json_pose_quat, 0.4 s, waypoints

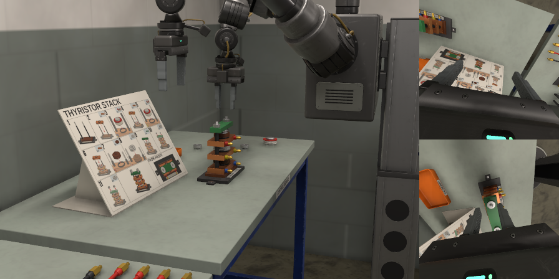R 417 -51 219, 1 0 -100, -100 2 -1, 36. L 448 312 328, 0 0 -100, 0 100 0, 110. Base. Camera -77 1574 487, 31 -92 -22, -95 -32 0
{"right": {"position": [0.417, -0.051, 0.219], "rotation": [0.001, -0.700, 0.715, -0.004], "gripper": 0.036}, "left": {"position": [0.448, 0.312, 0.328], "rotation": [0.000, 0.000, -1.000, 0.000], "gripper": 0.110}, "base": [0.000, 0.000, 0.000]}

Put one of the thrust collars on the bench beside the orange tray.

{"right": {"position": [0.413, -0.045, 0.181], "rotation": [0.001, -0.700, 0.714, -0.001]}, "left": {"position": [0.449, 0.311, 0.328]}}
